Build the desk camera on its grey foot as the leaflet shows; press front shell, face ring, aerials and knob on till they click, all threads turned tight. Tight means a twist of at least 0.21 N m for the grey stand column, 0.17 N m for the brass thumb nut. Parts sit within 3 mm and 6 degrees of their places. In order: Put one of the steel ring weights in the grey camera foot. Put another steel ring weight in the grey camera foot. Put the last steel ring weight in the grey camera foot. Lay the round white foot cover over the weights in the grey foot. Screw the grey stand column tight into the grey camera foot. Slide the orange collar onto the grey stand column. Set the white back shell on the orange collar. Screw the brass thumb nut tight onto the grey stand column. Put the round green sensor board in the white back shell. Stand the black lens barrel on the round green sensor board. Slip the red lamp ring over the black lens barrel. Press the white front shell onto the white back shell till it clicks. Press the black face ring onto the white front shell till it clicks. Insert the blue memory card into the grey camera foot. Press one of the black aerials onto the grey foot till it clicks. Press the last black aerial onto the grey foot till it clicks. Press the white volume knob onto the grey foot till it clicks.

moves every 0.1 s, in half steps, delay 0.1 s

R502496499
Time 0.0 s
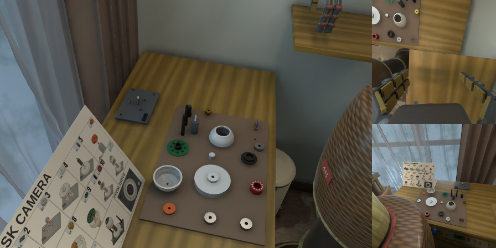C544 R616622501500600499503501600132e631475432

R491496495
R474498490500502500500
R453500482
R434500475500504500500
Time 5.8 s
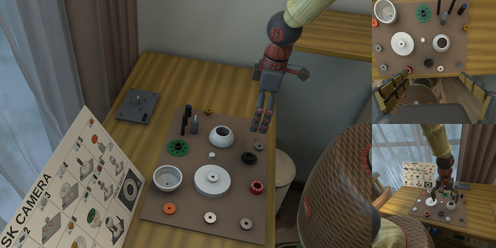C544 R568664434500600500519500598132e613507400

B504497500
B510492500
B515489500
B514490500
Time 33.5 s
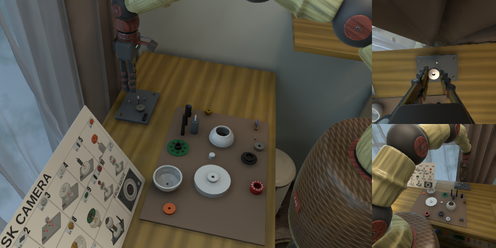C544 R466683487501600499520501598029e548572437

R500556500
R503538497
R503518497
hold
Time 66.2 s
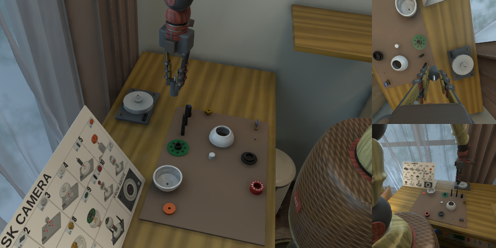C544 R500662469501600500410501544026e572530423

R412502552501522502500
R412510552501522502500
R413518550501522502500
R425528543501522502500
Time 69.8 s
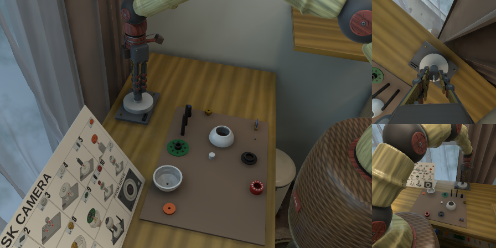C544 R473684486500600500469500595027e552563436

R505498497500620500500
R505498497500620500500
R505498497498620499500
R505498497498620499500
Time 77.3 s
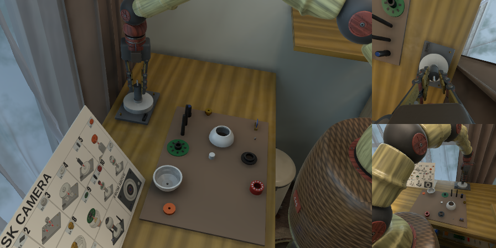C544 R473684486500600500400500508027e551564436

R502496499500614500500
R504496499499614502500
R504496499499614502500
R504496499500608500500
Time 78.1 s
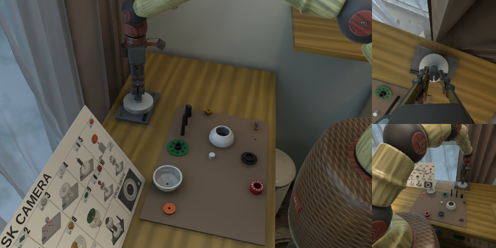C544 R473684486499600500489500599027e552563436

R505496497498536499500
R505496497500542500500
R505496497501568498500
R505496497499596498500
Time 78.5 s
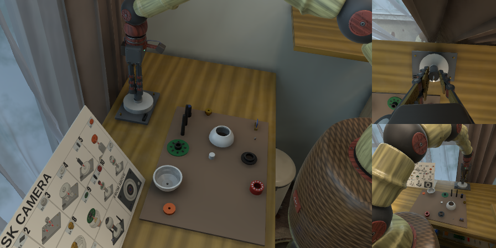C544 R473684486499600500520500598027e552563436

R505496497498610499500
R505496497500614500500
R505496497500614500500
R506496495500614500500
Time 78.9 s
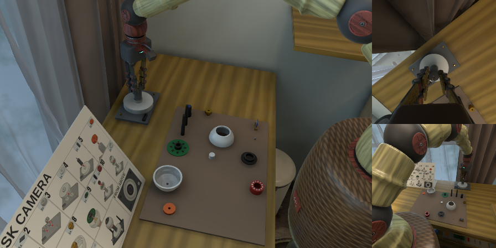C544 R473684486500600500589500546027e552563436

R506496495500614500500
R504496495498614501500
R504496495498614501500
R504496495500614500500
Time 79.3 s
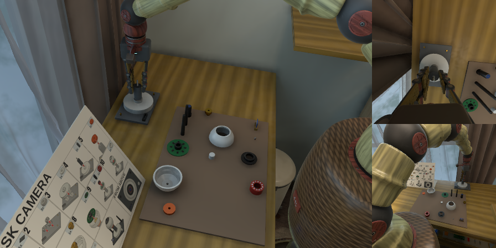C544 R473684486500600500597500475027e552563436

R504496495500614500500
R504496495500614500500
R503496497498614499500
R503496497498612499500
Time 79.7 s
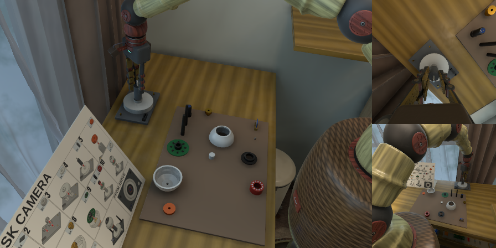C544 R473684486500600500547500412027e552563436

R503496497499612502500
R503496497500606500500
R503496497500568500500
R503496497500526500500
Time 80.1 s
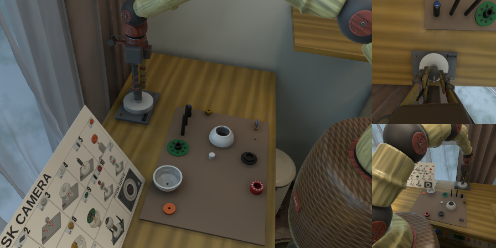C544 R473684486500600500470500405027e552563436

hold
hold
R503496497500500500510
hold
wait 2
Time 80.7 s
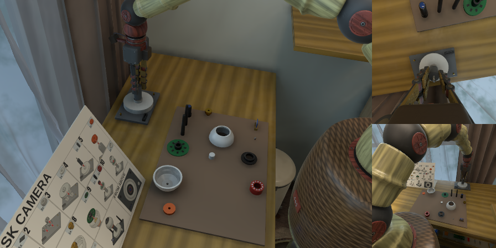C544 R473684486500600500467500405027e552563436

hold
hold
R501496498500492500500
R501496498500454500500
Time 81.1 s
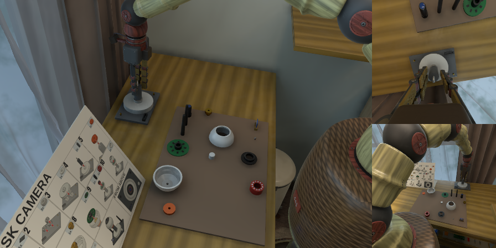C544 R473684485500600500468500405037e552563436

R502496499500412500500
R502494499500390500500
R503494497500386500500
R503496497500386500500
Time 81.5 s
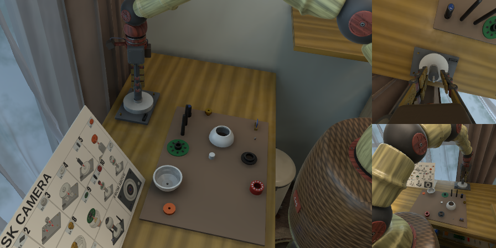C544 R473684485500600500539500408037e552563436

R502496499502386501500
R502496499502386501500
R502494499500386500500
R504496499500386500500
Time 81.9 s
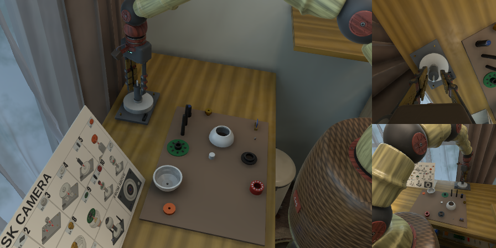C544 R473684485500600500591500458037e552563436

R502496499500386500500
R502496499502386501500
R502496499502386501500
R502496499502386501500
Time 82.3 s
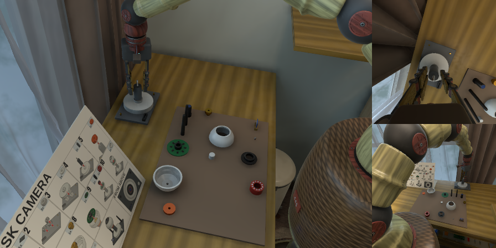C544 R473685486500600500592500538037e552563436

R502496499500388500500
R501496498501388498500
R501496498502386501500
R501496496502386501500
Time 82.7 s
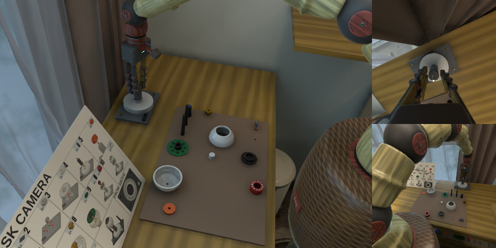C544 R473685486500600500535500594037e551563436

R503494497500386500500
R502494499500386500500
R502496499502386501500
R502496499502386501500
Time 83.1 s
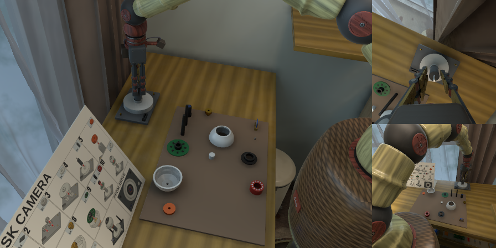C544 R473684486500600500454500589037e552563436

R501496496502386501500
R501496498500386500500
R503496497500386500500
R502494499502388501500
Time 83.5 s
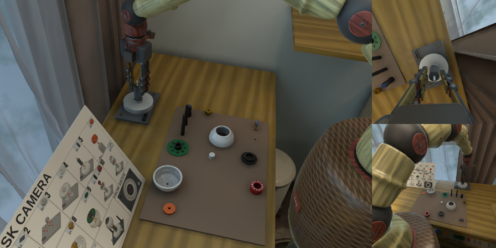C544 R473685486500600500401500516037e551564436

R503496497502388501500
R501496496500386500500
R503496497500394500500
R502496499502432501500
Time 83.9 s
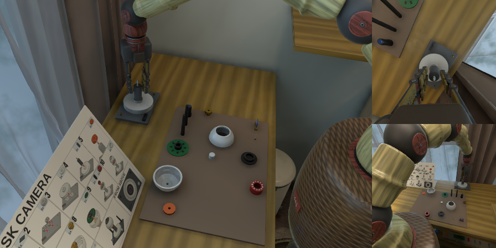C544 R473685486500600500420500440037e551564436

R503496497502474501500
R503494497500496500500
hold
hold
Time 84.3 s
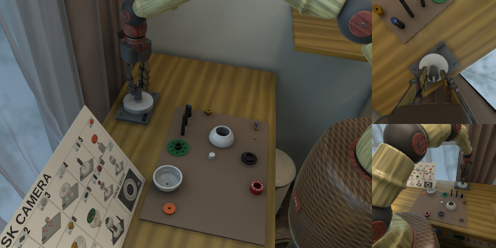C544 R473684485500600500428500431037e551563436

R501496498500500500487
hold
hold
hold
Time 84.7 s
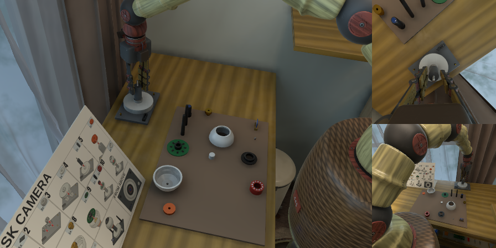C544 R473684485500600500428500431037e551563436

hold
hold
hold
hold
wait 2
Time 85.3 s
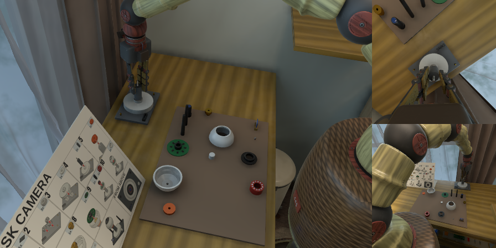C544 R473684486500600500428500431027e551563436

R503496497500508500500
R503496497500546500500
R502496499499588502500
R502496499499610502500
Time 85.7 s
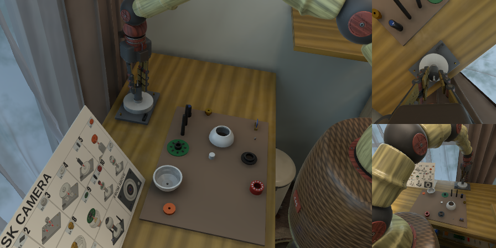C544 R473684486500600500414500448027e551563436

R502496499500614500500
R502496499500614500500
R502496499500608500500
R502496499500582500500
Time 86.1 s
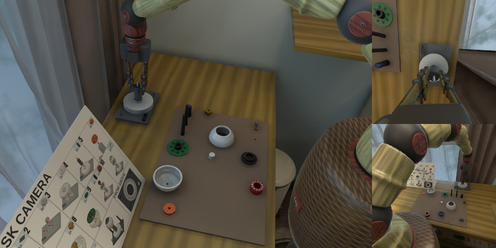C544 R473685486500600500407500536027e551563436

R502496499500556500500
R502496499500542500500
R504496499499538502500
R504496499499536502500
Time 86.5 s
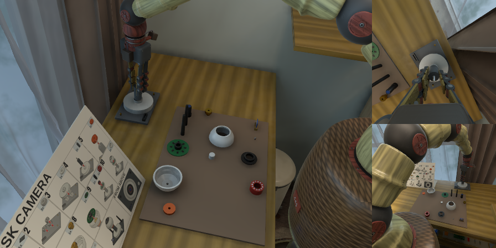C544 R473685486500600500423500564027e551563436

R504496499500542500500
R505496497500568500500
R505496497500596500500
R505496497498610499500
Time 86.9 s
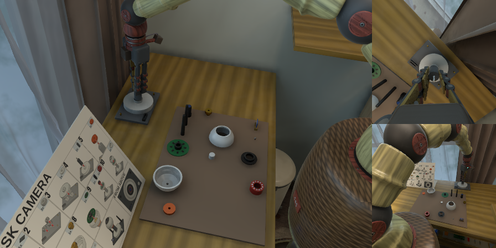C544 R473685486499600500465500594027e552563436

R505496497498608499500
R505496497498584499500
R505496497500556500500
R505496497500540500500
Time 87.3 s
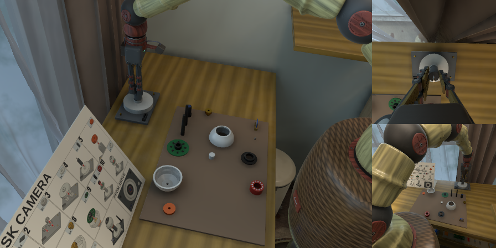C544 R473685486500600500522500598027e552563436

R505496497500538500500
R505496497498538499500
R505496497498542499500
R503496497500568500500
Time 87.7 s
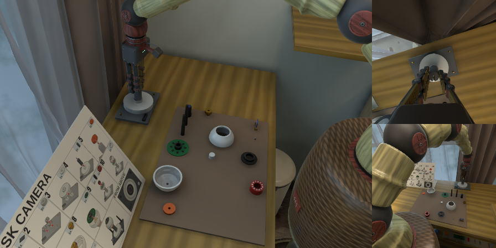C544 R473685486499600500552500585027e552563436

R503496497500596500500
R503496497498610499500
R503496497498614499500
R503496497500614500500
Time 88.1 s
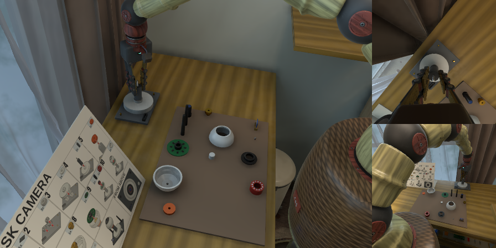C544 R473685486500600500596500527027e551563436

R503496497500614500500
R503496497500614500500
R503496497500614500500
R503496497499614502500
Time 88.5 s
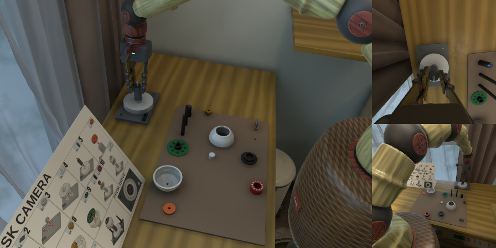C544 R473685486500600500590500456027e551563436

R503496497499614502500
R503496497500614500500
R503496497498612499500
R503496497498612499500
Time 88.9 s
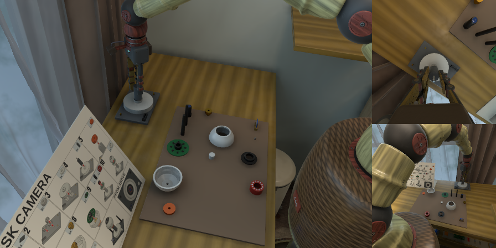C544 R473685486500600500528500404027e551563436

R503496497500606500500
R503496497500568500500
R503496497500526500500
hold
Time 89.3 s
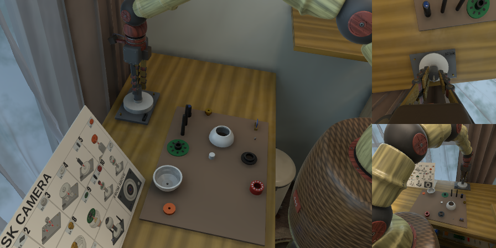C544 R473685486500600500469500405027e551563436

R503496497500500500500
R503496497500500500510
hold
hold
hold
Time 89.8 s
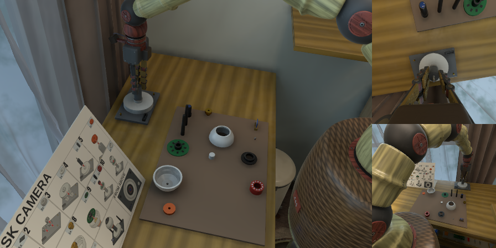C544 R473685485500600500468500405031e551563436

hold
hold
R501496498500492500500
R502496499500454500500
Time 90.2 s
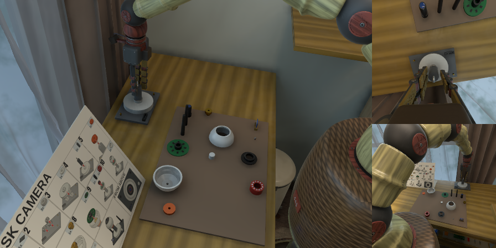C544 R473685485500600500470500405037e551563436

R503496497500412500500
R503494497500390500500
R503494497502386501500
R502496499502386501500
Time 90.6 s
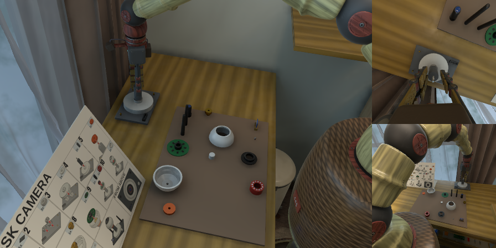C544 R473685485500600500540500408037e551563436

R502496499500386500500
R502496499500386500500
R502496499500388500500
R504496499500388500500
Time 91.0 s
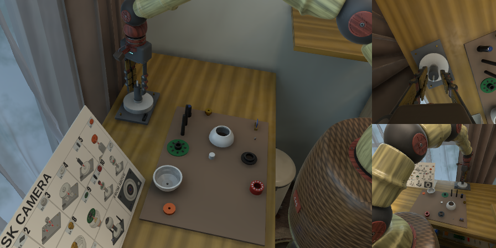C544 R473685485500600500597500477037e551563436

R502494499502386501500
R502494499502386501500
R502496499500386500500
R502498499500386500500
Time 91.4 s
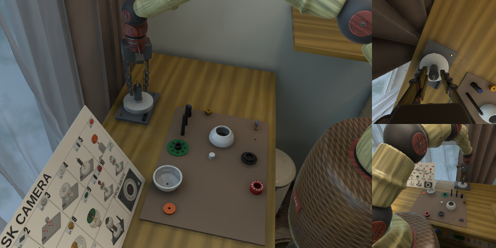C544 R473685486500600500583500556037e552563436

R501496498502386501500
R501494498502386501500
R502494499502386501500
R502496499501388498500
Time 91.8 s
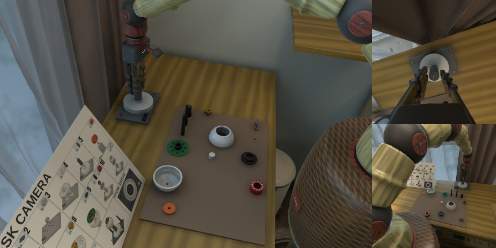C544 R473685486500600500514500599037e552563436

R502496499501388498500
R501496498500386500500
R503498497502386501500
R503496497502386501500
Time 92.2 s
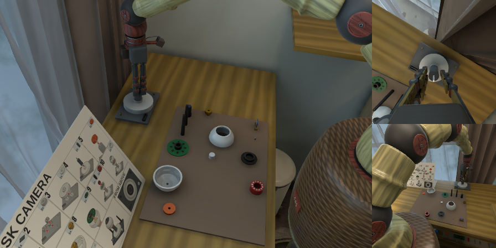C544 R473685486500600500437500578037e551564436

R501496496500386500500
R501494498500386500500
R503496497500386500500
R503496497502386501500
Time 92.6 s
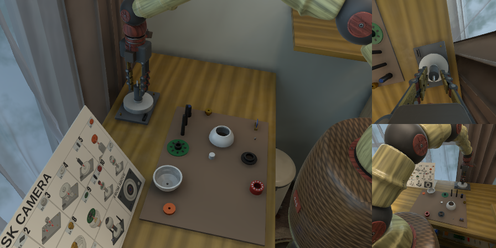C544 R473685486500600500401500516037e551564436

R503496497502386501500
R503496497500388500500
R503496497500394500500
R502496499500432500500
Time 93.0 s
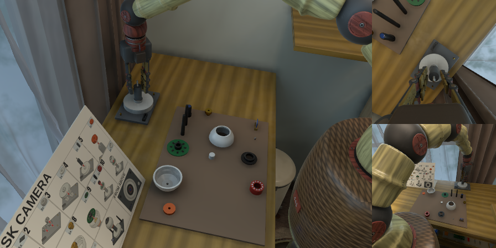C544 R473685485500600500420500440037e551563436

R502496499500474500500
R501494498
hold
hold
hold
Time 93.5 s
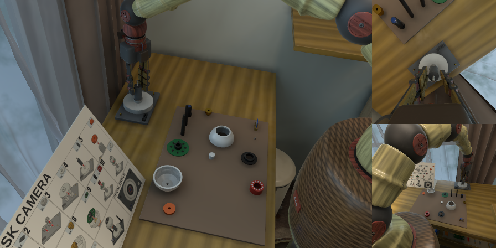C544 R473685485500600500428500431037e551564436

R503496497500500500487
hold
hold
R502496499
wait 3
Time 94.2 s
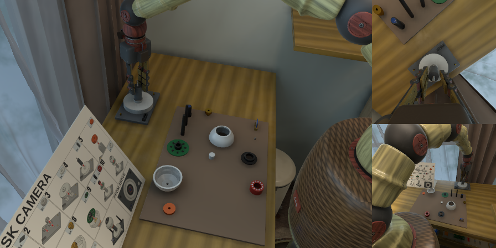C544 R473685486501600500428500431027e551564436

hold
R503496497499524502500
R502496499499568502500
R502496499500602500500
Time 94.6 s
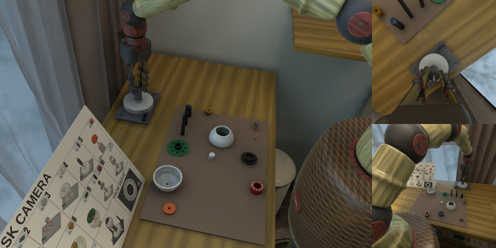C544 R473685486500600500414500448027e551563436

R502496499500612500500
R502496499500614500500
R502496499500614500500
R502496499500614500500
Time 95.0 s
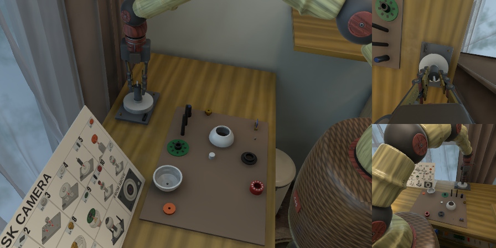C544 R473685486500600500404500528027e551563436

R502496499500614500500
R504496499500614500500
R504496499499614502500
R505496497499614502500
